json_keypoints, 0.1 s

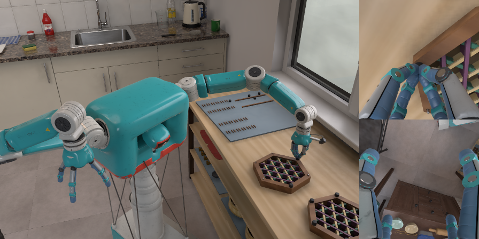R 302 -446 345, 0 0 -100, 83 56 0, 126, tips 0 -73 123, 72 0 123, 0 72 123, -72 0 123. L 566 455 59, 1 0 -100, 81 -59 1, 2, tips 0 8 124, 8 0 125, 0 -8 124, -8 0 125. Base. Camera 1016 -771 974, -60 62 -51, 73 69 -3
{"right": {"points": [302.0, -446.2, 464.7, 241.5, -487.4, 344.8, 362.2, -405.0, 344.7], "thumb": [0.0, -72.6, 123.2], "index": [72.4, 0.0, 123.3], "middle": [0.0, 72.4, 123.3], "ring": [-72.4, 0.0, 123.3]}, "left": {"points": [564.1, 455.7, 179.4, 574.8, 448.8, 59.6, 556.8, 462.0, 59.3], "thumb": [0.0, 7.6, 124.2], "index": [7.9, 0.0, 124.9], "middle": [0.0, -8.1, 124.3], "ring": [-8.1, 0.0, 124.8]}, "base": [0.0, 0.0, 0.000]}

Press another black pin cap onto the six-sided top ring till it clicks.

{"right": {"points": [303.2, -445.5, 464.6, 242.6, -486.8, 344.7, 363.2, -404.4, 344.4], "thumb": [0.0, -72.5, 123.2], "middle": [0.0, 72.3, 123.3]}, "left": {"points": [564.2, 455.8, 169.5, 573.2, 449.5, 49.6, 557.1, 461.4, 49.4], "thumb": [0.0, 3.7, 121.2], "index": [-0.3, 0.0, 120.2], "middle": [0.0, -2.1, 120.5], "ring": [-1.0, 0.0, 120.0]}}
